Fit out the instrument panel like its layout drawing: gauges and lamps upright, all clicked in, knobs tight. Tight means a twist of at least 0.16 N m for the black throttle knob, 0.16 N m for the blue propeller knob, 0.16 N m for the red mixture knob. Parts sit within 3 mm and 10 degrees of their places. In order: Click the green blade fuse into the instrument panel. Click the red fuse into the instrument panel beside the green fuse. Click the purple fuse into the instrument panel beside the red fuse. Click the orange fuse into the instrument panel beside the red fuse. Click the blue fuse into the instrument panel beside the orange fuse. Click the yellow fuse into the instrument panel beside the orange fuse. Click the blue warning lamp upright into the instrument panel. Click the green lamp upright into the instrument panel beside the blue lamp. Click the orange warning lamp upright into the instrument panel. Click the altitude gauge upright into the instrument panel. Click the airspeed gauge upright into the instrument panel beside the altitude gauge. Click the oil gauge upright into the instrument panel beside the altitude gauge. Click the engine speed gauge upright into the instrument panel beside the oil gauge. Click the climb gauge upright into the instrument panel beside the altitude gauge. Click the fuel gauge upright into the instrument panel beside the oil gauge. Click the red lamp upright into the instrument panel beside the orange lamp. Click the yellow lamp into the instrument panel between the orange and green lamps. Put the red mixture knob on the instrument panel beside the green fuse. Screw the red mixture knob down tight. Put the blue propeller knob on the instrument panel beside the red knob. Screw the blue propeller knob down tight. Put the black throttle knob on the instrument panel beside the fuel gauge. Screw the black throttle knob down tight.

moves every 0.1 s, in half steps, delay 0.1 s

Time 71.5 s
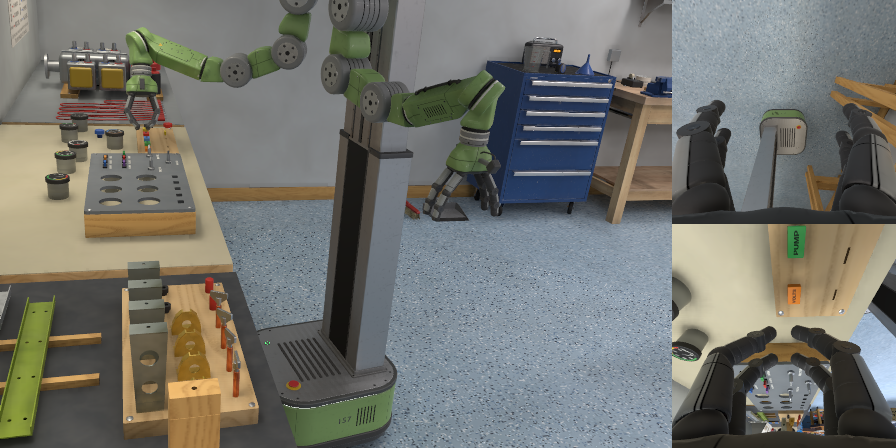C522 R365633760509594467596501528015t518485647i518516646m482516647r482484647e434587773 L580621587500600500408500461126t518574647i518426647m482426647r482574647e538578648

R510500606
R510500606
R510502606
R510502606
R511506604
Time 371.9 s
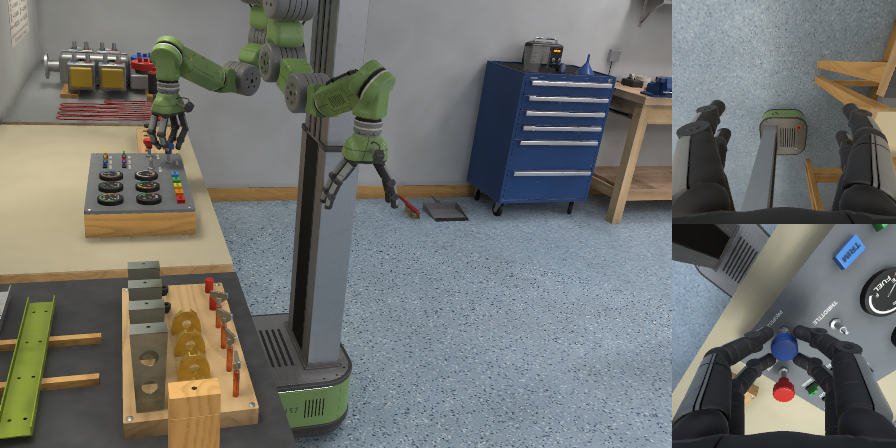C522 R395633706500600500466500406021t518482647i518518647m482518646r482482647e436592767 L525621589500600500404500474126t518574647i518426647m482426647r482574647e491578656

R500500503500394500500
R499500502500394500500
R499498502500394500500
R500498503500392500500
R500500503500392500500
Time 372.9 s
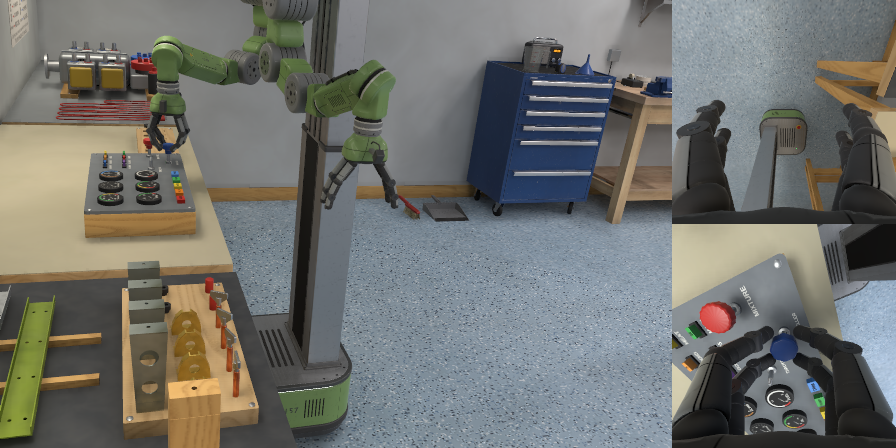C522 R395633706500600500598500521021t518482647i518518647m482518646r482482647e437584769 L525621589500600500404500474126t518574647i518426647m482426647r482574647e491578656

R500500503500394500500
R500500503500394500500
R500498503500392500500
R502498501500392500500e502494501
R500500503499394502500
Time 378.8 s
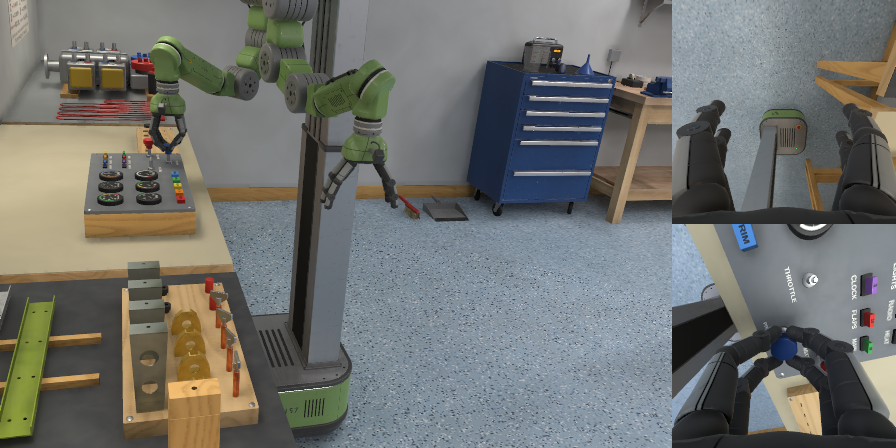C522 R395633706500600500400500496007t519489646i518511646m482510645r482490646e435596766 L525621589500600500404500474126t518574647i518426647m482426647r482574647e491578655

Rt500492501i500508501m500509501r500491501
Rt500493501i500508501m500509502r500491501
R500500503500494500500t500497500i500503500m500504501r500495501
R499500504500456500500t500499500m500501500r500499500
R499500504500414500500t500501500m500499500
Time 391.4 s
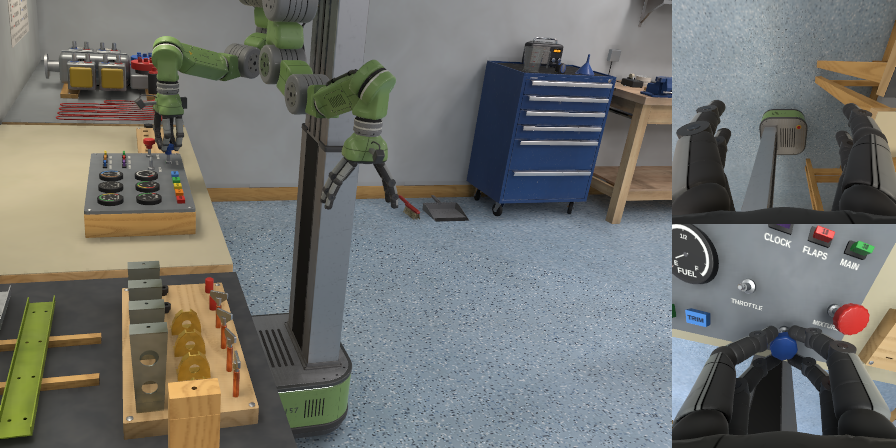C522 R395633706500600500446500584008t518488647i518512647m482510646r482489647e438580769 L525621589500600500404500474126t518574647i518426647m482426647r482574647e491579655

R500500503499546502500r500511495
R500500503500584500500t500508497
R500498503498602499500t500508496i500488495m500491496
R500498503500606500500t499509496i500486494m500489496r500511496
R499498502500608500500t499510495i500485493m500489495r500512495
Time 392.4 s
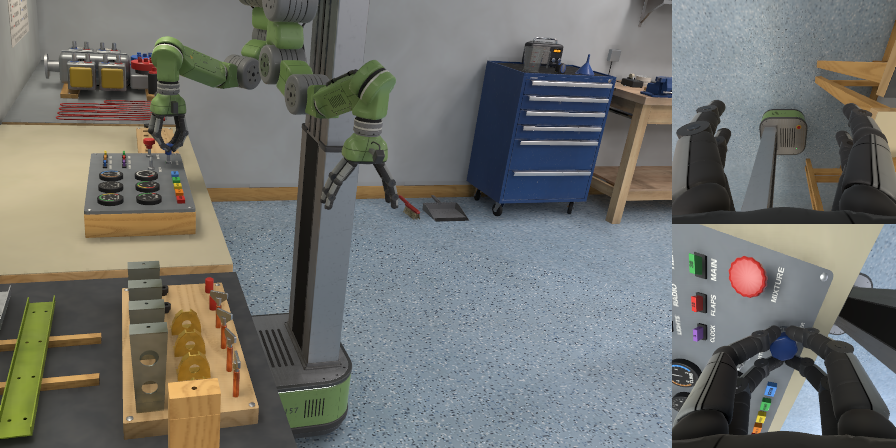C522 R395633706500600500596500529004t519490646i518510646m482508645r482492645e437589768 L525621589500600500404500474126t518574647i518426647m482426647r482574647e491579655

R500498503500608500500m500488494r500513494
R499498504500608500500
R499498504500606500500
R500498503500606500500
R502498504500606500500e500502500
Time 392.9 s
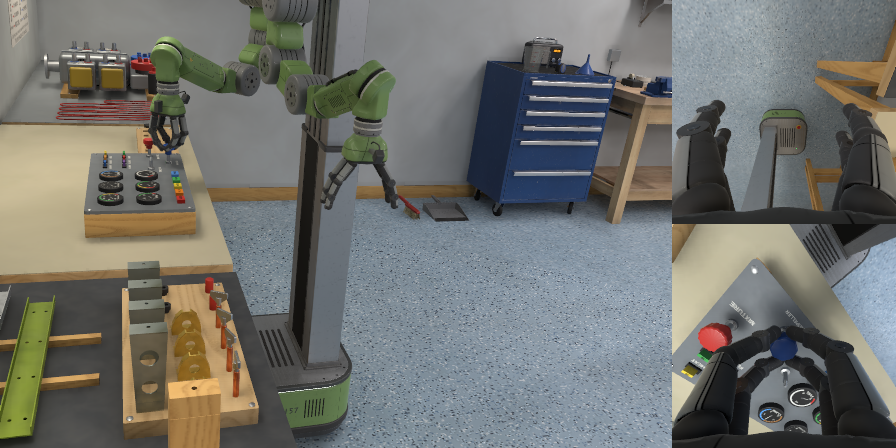C522 R395633705500600500575500434004t519490646i518510646m482508645r482492645e436594767 L525621589500600500404500474126t518574647i518426647m482426647r482574647e491579655

R502498504498608499500
R502498504498608499500e498500499
R502498504500606500500e498498499
R502498504500606500500e498496499
R502498504500600500500t499508496i500488494m500490495r500509495
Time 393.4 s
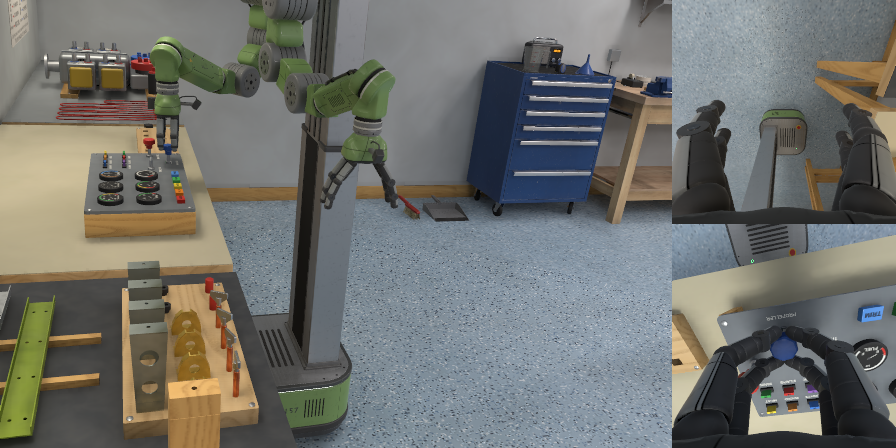C522 R395633706500600500495500400003t519491646i518509646m482508645r482494645e436594767 L524621589500600500404500474126t518574647i518426647m482426647r482574647e491578655

R502498504500562500500t499510496i500486494m500488495r500511495
R503498502500522500500i500486493m500486494r500512494
hold
hold
R503498502500514500500
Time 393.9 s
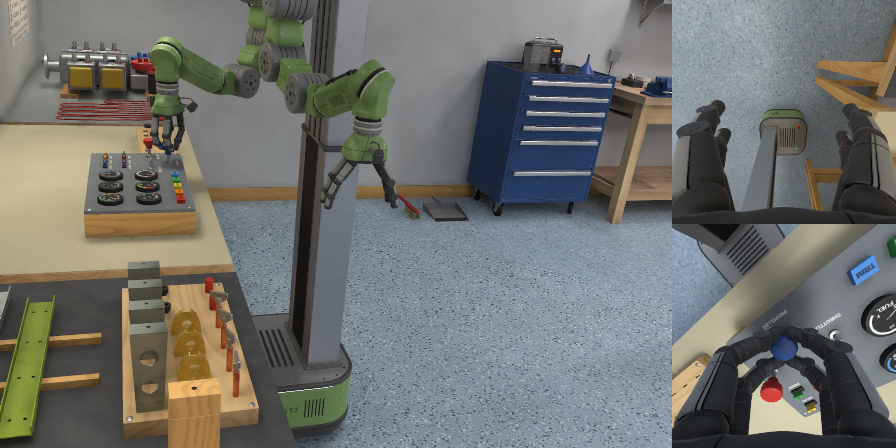C522 R395633706500600500468500405002t519491646i518508646m482509645r482494645e436595766 L524621589500600500404500474126t518574647i518426647m482426647r482574647e491578655

R503498502500526500500
R503498502500520500500
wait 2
Ri500487494r500510495
Rt499506497i500492496m500491496r500505497
R503498502t499498500i500503500m500502500r500495501
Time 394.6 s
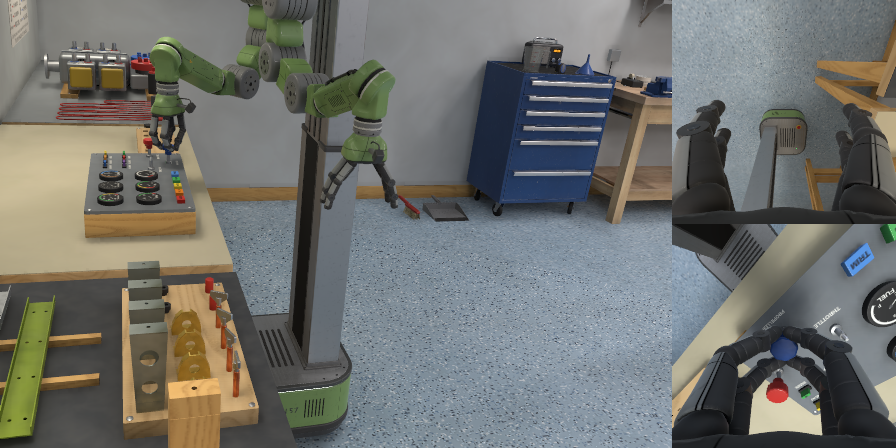C522 R395634706500600500457500410002t519490646i518507645m482509645r482495644e436595766 L524621589500600500404500474126t518574647i518426647m482426647r482574647e491578655

Rt499492500i500510501m500509501r500488502
Rt499492501i500511502m500510502r500486503
Rt500492501i500513503m500509502r500484503
Rt500497500i500513502m500504500r500483503
R500500503t501500500i500504501m500501500r500493501
Rt500501500i500499500m500499500r500501500e504488505
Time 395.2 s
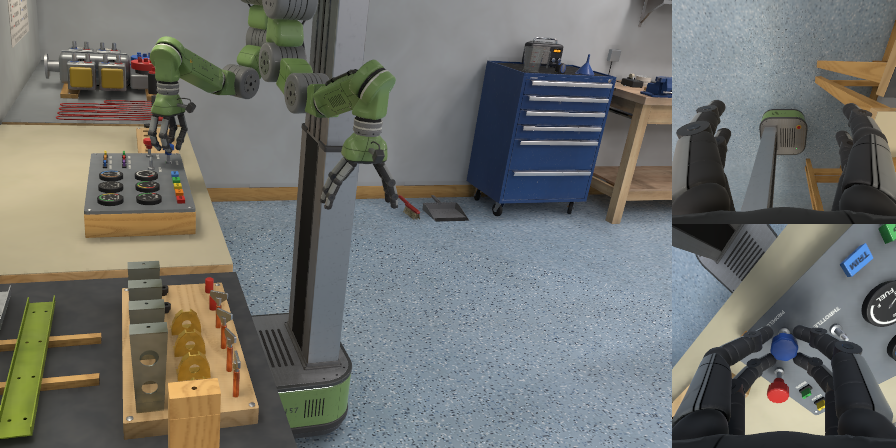C522 R395633706500600500456500410024t519481646i518521647m482519647r482478647e436595766 L525621589500600500404500474126t518574647i518426647m482426647r482574647e491578655

Ri500497500
Re504490505
Rr500502500
hold
hold
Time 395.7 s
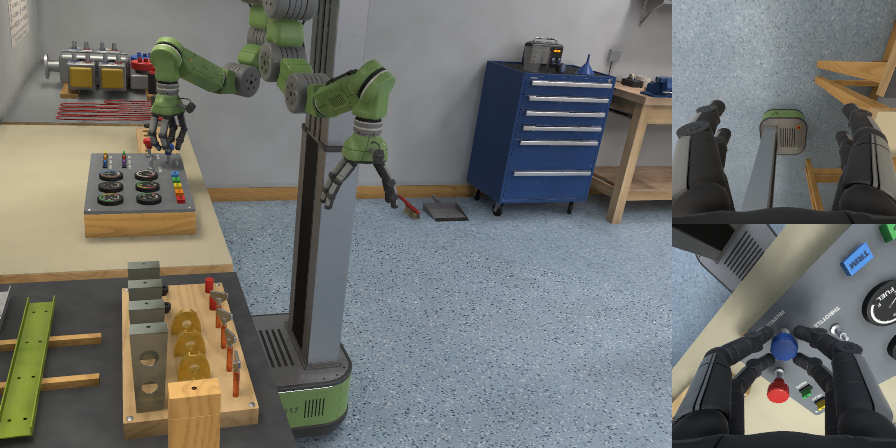C522 R395633706500600500456500410021t518482647i518518647m482518647r482482647e436594766 L525621589500600500404500474126t518574647i518426647m482426647r482574647e491578655

R502496501
R502490501
R500480503
R496474505t500498500i500502500m500503500r500497500
R478474521500494500500t500492500i500508500m500508500r500492500
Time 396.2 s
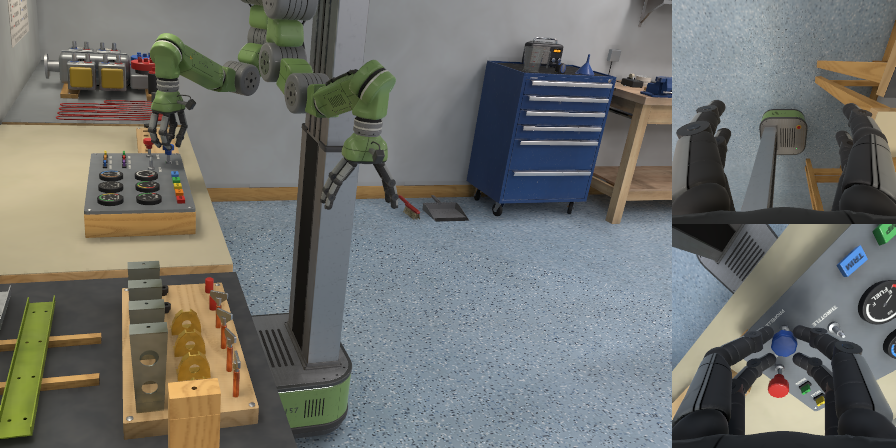C522 R394629706500600500457500410023t518480647i518519647m482519647r482481647e436592766 L525621589500600500404500474126t518574647i518426647m482426647r482574647e491578655

R457478538500484500500t500491500i500509500m500509500r500491500
R440486555500478500500t500494500
R430492566500474500500
R428496576500472500500
R429496584500470503500
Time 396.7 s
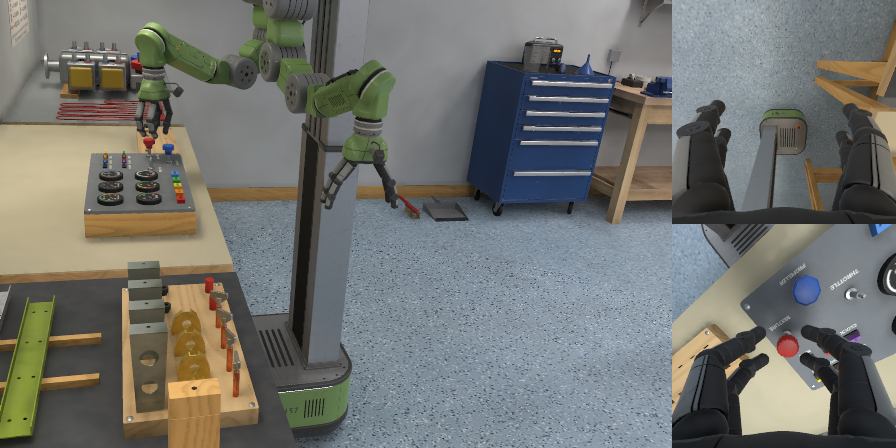C522 R376626723501600499479500402039t518473647i518527647m482527647r482473647e433588770 L525621589500600500404500474126t518574647i518426647m482426647r482574647e491578655

R434498591502468501500
R439500594502468501500
R446500599502470501500
R453500602502470501500
R459500604502468501500
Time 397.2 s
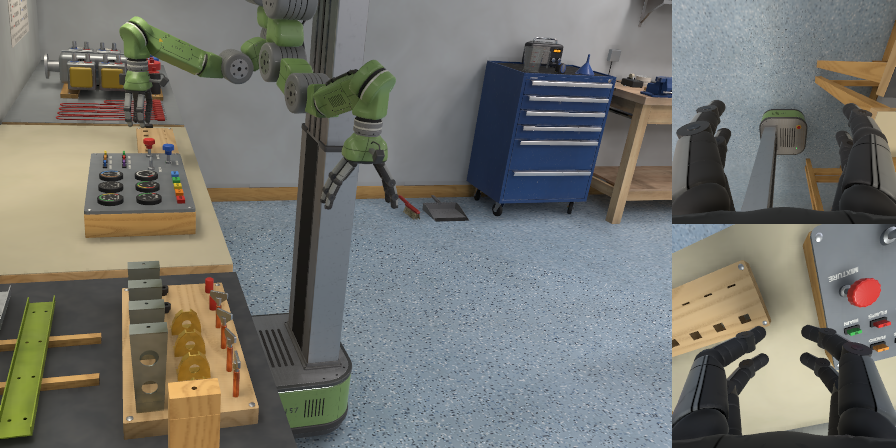C522 R362626746501600499505499400039t518473647i518527647m482527647r482473647e430585775 L525621589500600500404500474126t518574647i518426647m482426647r482574647e491578655

R464500607502468501500
R472500610502470501500
R479500611502470501500
R483498611502470501500
R485500613502468501500
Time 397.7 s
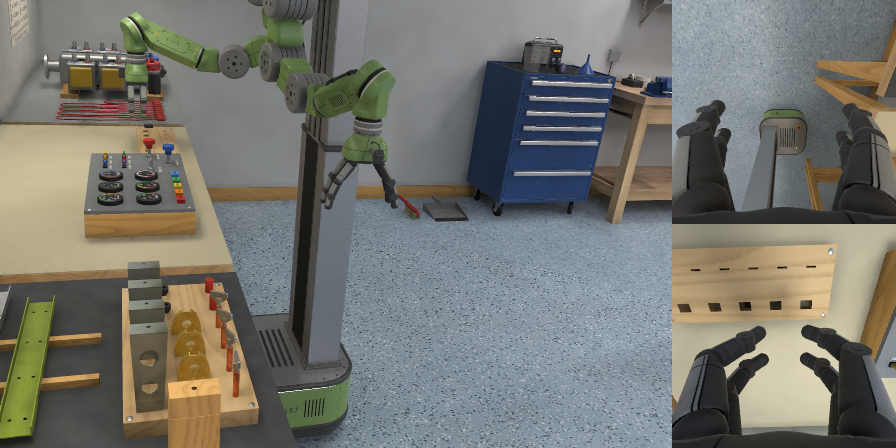C522 R355626779500600499537499407039t518473647i518527647m482527647r482473647e429582781 L525621589500600500404500474126t518574647i518426647m482426647r482574647e491578655

R485500613502468501500
R483500611502470501500
R483500611502470501500
R482500613502468501500
R484500614502468501500
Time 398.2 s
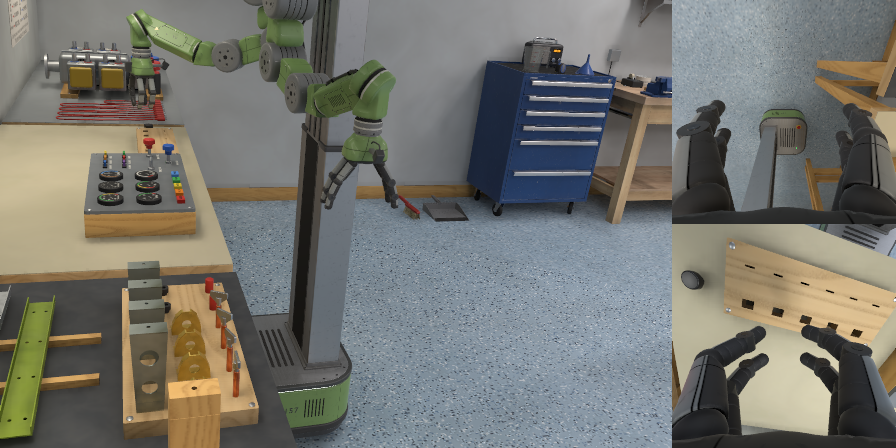C522 R350626809500600499562499422039t518473647i518527647m482527647r482473647e424578788 L525621589500600500404500474126t518574647i518426647m482426647r482574647e491578655

R485502613502470501500
R485508610503470502500
R483516609503470502500
R486536601503470500500
R487554589502470501500e471494540 Le500502500
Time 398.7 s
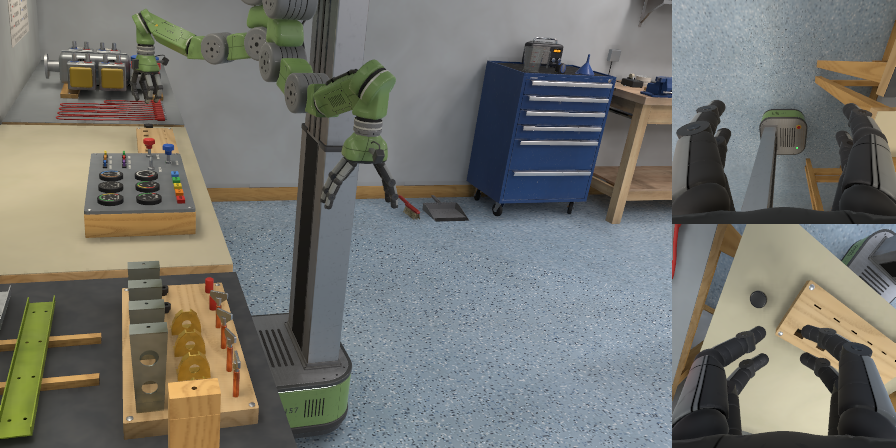C522 R346632838501600499582499443039t518473647i518528647m482527647r482473647e414576800 L525621589500600500404500474126t518574647i518426647m482426647r482574647e491578655

R491564563503474502500
R494564535503478502500
R497552515502486501500
R499534504500492503500
R501522498
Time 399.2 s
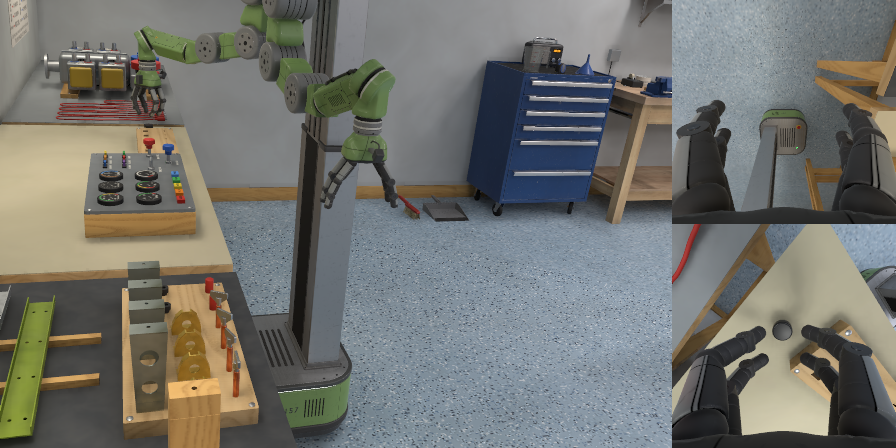C522 R345645845501600499590499456039t518473647i518528647m482527647r482473647e410578805 L524621589500600500404500474126t518574647i518426647m482426647r482574647e491578655

R501512498
R502506501502500501500
R502502501
hold
R500500500
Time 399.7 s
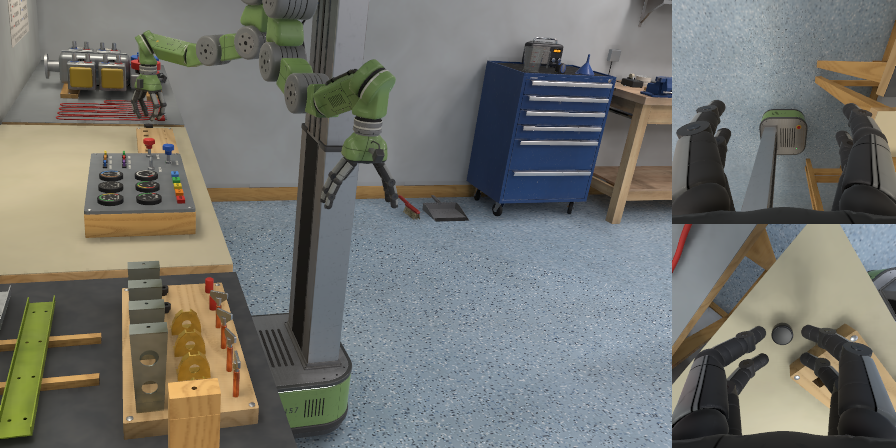C522 R345647845500600500590500456039t518473647i518528647m482527647r482473647e411579805 L524621589500600500404500474126t518574647i518426647m482426647r482574647e491578655

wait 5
R503498500
hold
hold
R500500500
hold
R502508501t500505500i500494500m500494500r500506500
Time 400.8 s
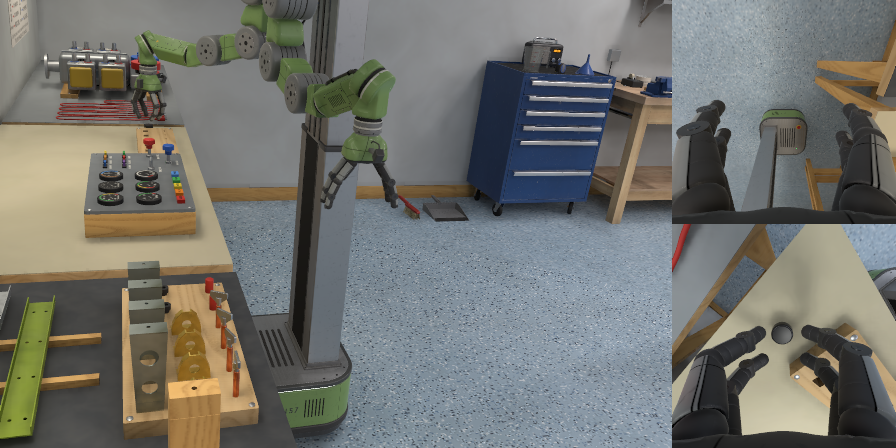C522 R345647845500600500590500456039t518473647i518527647m482527647r482473647e411579805 L524621589500600500404500474126t518574647i518426647m482426647r482574647e491578655

R499522504
R498526503t500505500i500495500
R499522502500500500500t500504499i500494498m500494498r500506498
R502518501t500501500i500499500m500499500r500501500
R502520501
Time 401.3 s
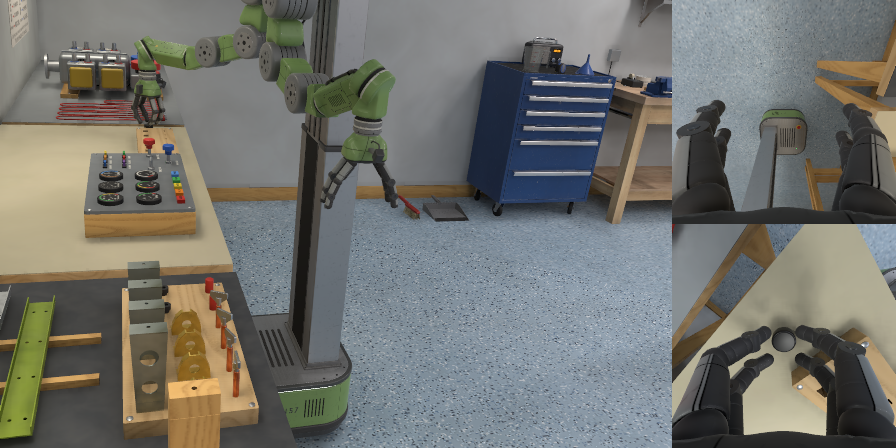C522 R345653845500600500590500456024t518479646i518520646m482520646r482480646e410580805 L524621589500600500404500474126t518574647i518426647m482426647r482574647e491578655

R502518501
R502512501
hold
hold
hold
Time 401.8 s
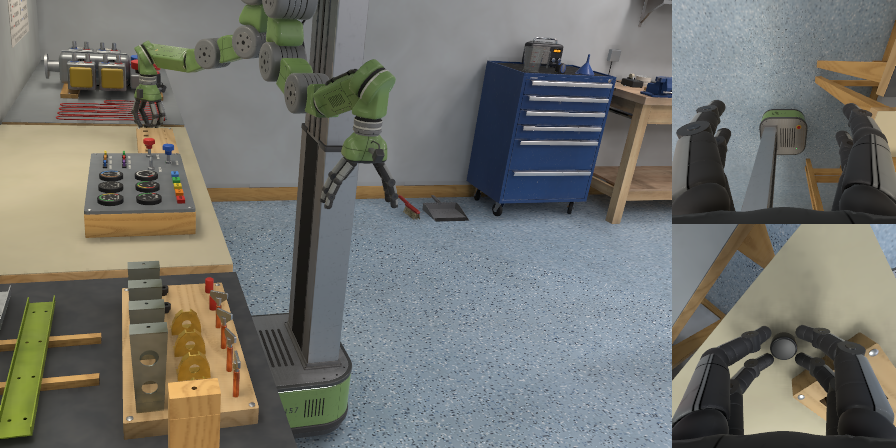C522 R345656845500600500590500456026t518479647i518521647m482521647r482479647e409581805 L524621589500600500404500474126t518574647i518426647m482426647r482574647e491578655

R500500500t500503500i500497500m500497500r500504500
Rt500505500i500494500m500495500r500506500
Rt500505500m500495500r500506500
R502500501t500505500i500494500m500495500r500506500
Rt500505500i500494500m500495500r500506500
Rt500505500i500494500m500495500r500506500
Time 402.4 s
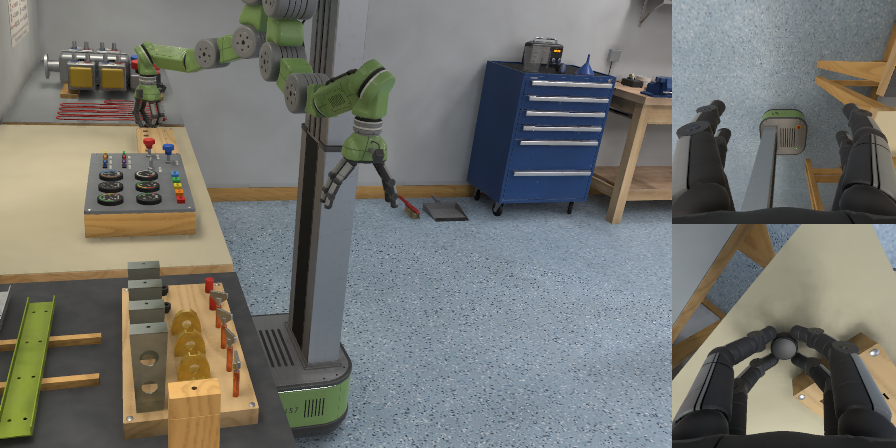C522 R345656845500600500590500456010t519487647i518513647m482514647r482488647e409581805 L524621589500600500404500474126t518574647i518426647m482426647r482574647e491578655

Rt500505500i500499500m500494500r500502500
Rt500501500i500498499m500499500r500503499
Rt500504498i500491496m500493497r500509496
Rt500508496i500485494m500487494r500515494
Rt500511495i500482492m500483492r500518492
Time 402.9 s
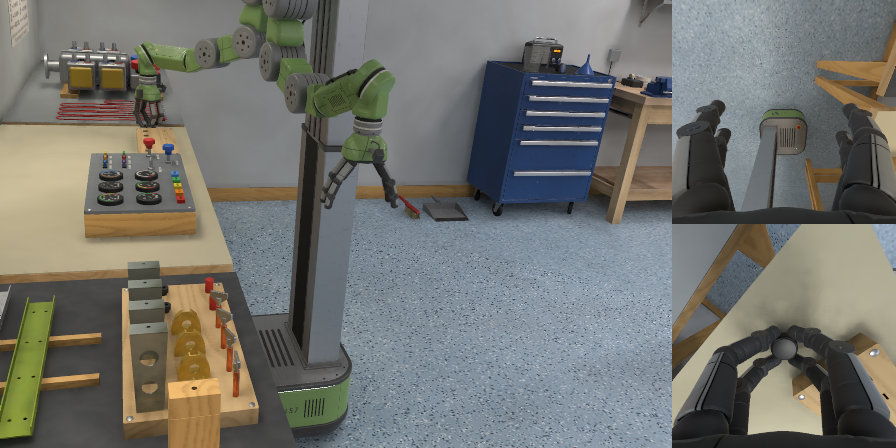C522 R345656845500600500590500456005t519490646i518511646m482510646r482490647e409581805 L524621589500600500404500474126t518574647i518426647m482426647r482574647e491578655

Rm500486493
Rm500487494r500516492
hold
hold
R503492500
R503480500500498500500
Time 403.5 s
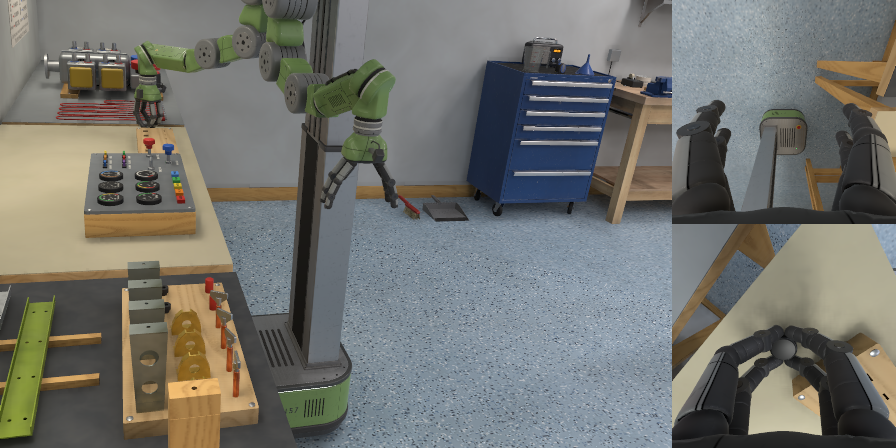C522 R345655845500600500590500456001t520492645i518509646m482507645r482491646e410581805 L524621589500600500404500474126t518574647i518426647m482426647r482574647e491578655

R501458498500492500500
R500436493500484500500
R502420484500476500500
R504412471500470500500
R505416449498468499500
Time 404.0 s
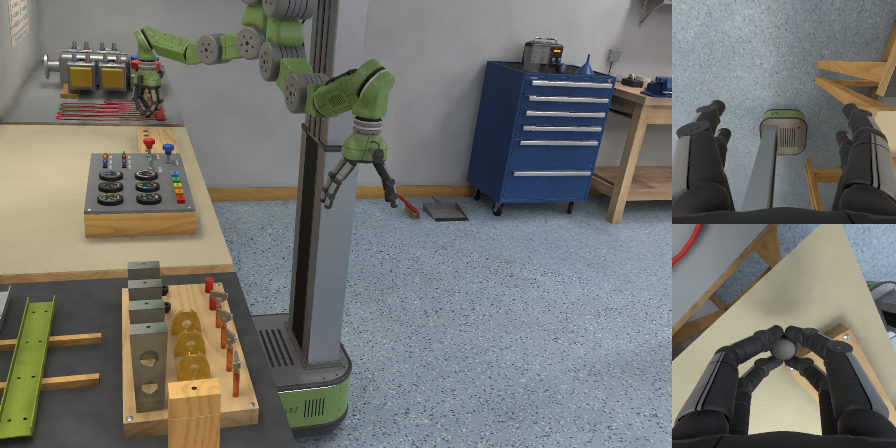C522 R345638842499600501596501472001t520492645i518509646m482507645r482491646e412576802 L524620589500600500404500474126t518574647i518426647m482426647r482574647e491578655

R504424429500466497500
R505440412500466497500
R506460400498466499500
R508478394498466499500e524508460
R507490391498466499500e521514464
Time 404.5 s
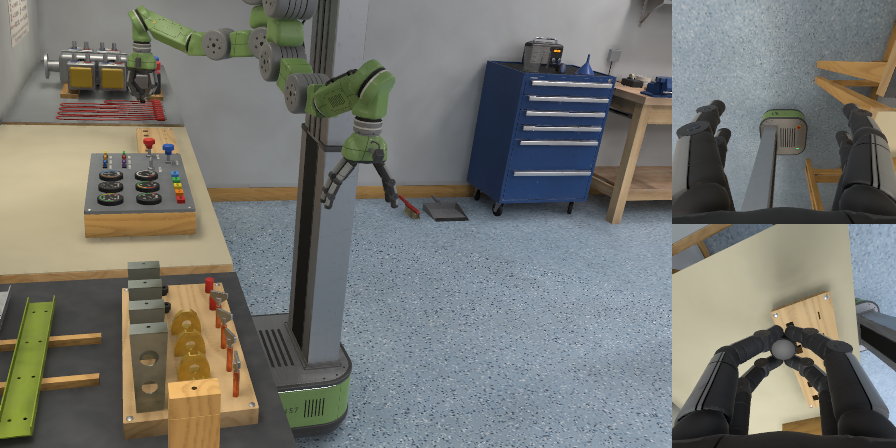C522 R346624817499600501600501503001t520492645i518509646m482507645r482491646e419573792 L525621589500600500404500474126t518574647i518426647m482426647r482574647e491579655

R508498390497466498500e519516467
R507500391498464499500
R507500391498464499500
R507500391498466499500
R508502390498466499500
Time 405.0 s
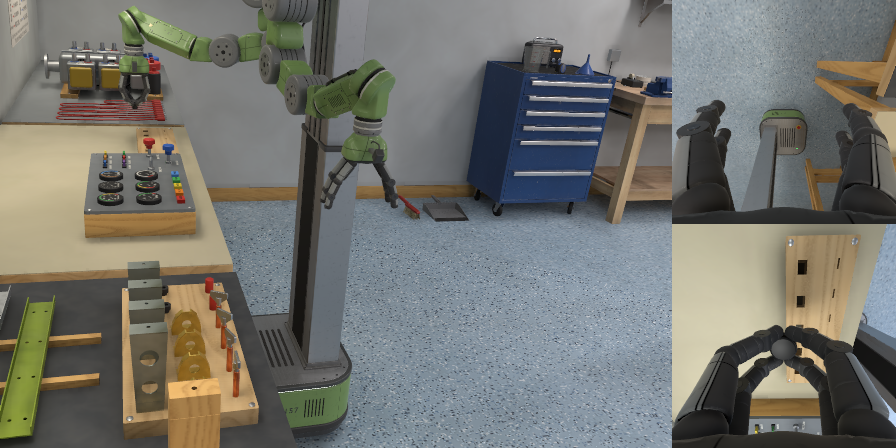C522 R348624787500600501594500535001t520492645i518509646m482507645r482491646e424575783 L525621589500600500404500474126t518574647i518426647m482426647r482574647e491579655

R510500391498466499500
R512498392498466499500
R516500393497466500500
R524500396497466500500
R530500398498466499500
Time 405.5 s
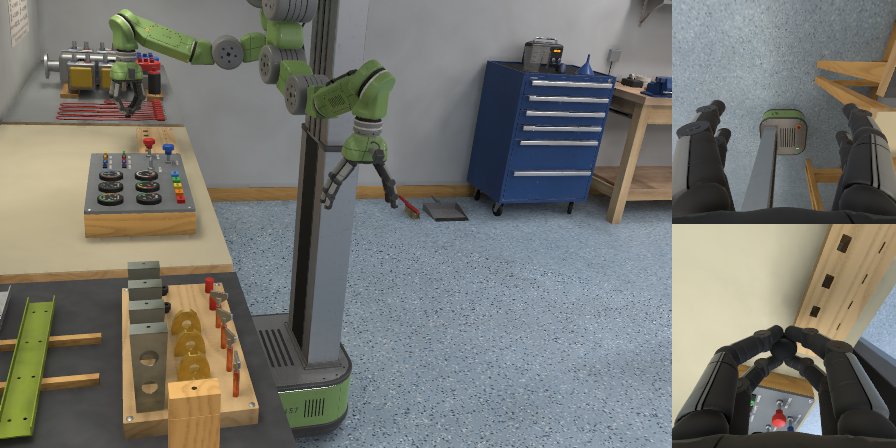C522 R352624757500600501577500563001t520492645i518509646m482507645r482491646e425576776 L524621589500600500404500474126t518574647i518426647m482426647r482574647e491579655

R536500400498466499500
R542500402497466500500
R548500404497466500500
R553498407498466499500
R554498408498466499500
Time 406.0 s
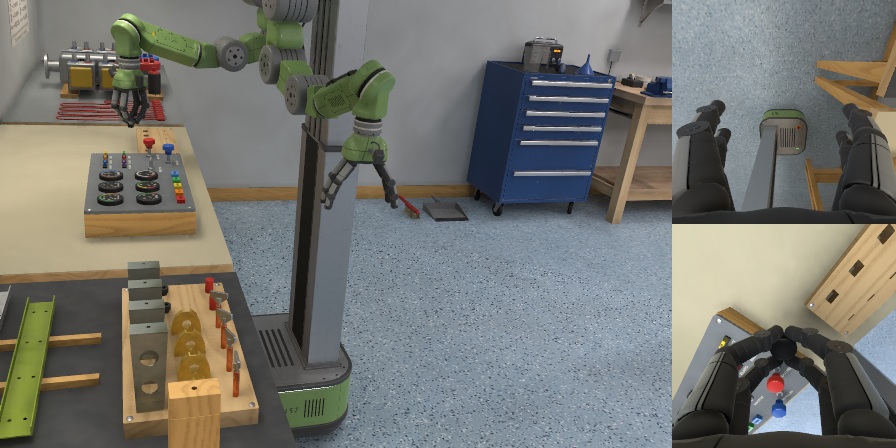C522 R363624730500600501553499585001t520492645i518509646m482507645r482491646e427576770 L525621589500600500404500474126t518574647i518426647m482426647r482574647e491579655

R554500408497466500500
R554500408498466499500
R555500407498466499500
R555500407498466499500
R553502410498468499500
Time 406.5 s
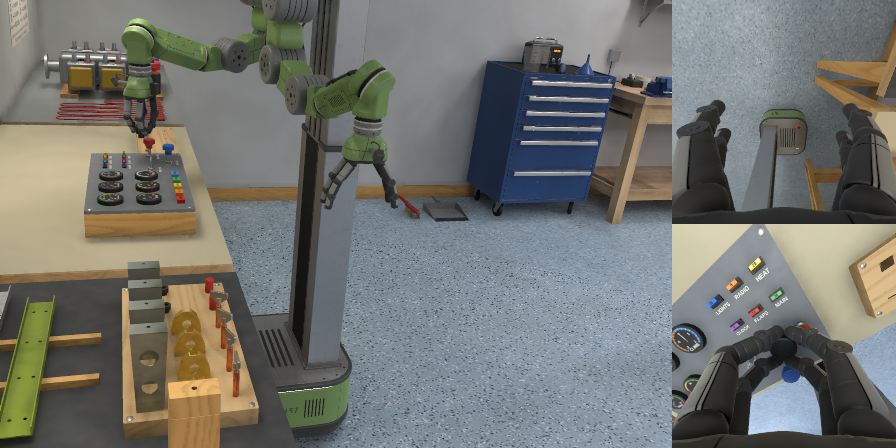C522 R378624704500600501523499597001t520492645i518509646m482507645r482491646e428575760 L525621589500600500404500474126t518574647i518426647m482426647r482574647e491579655

R545502421496472499500e500490463
R537504438496478499500
R527508460498484499500
R515510476498490499500
R507510490
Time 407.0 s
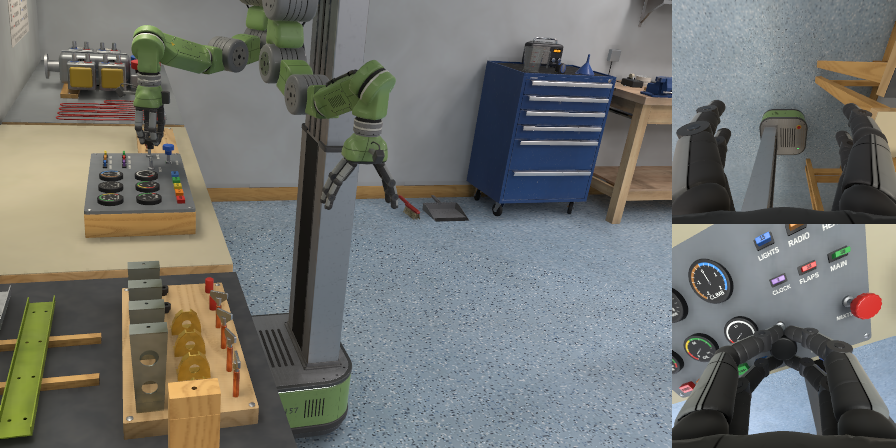C522 R387626688500600501504499600001t520492645i518509646m482507645r482491646e428574752 L525621589500600500404500474126t518574647i518426647m482426647r482574647e491579655

R503508500
R500506503
hold
R500498503499500502500
hold
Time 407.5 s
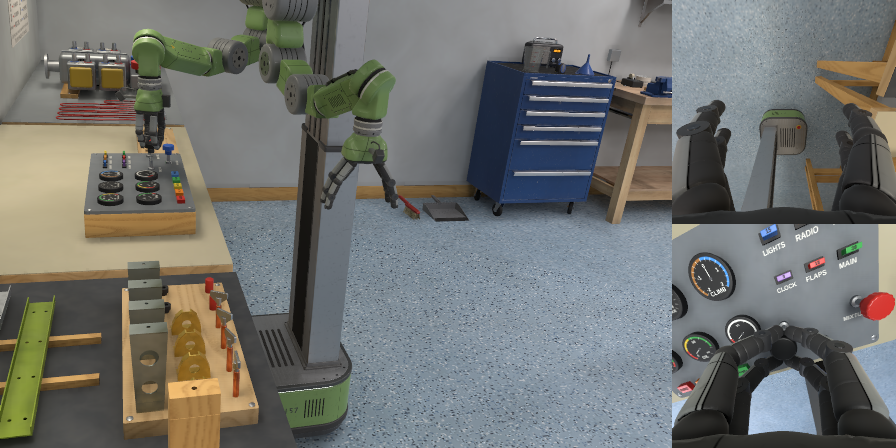C522 R387627688500600500504500600001t520492645i518509646m482507645r482491646e428575752 L525621589500600500404500474126t518574647i518426647m482426647r482574647e491579655

hold
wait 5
R501508506
R501516506
R501516506
R500512503
